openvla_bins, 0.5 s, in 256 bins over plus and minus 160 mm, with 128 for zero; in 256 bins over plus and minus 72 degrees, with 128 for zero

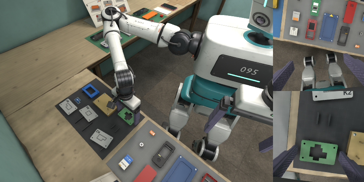R -44 118 747, 1 62 78, -73 -53 42, 106. L 263 122 407, 0 62 78, -92 -30 24, 128. Base. Camera 681, 0 -62 -78

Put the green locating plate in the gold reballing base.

128 128 128 128 127 128 175 128 128 128 128 128 128 255 128 128 128
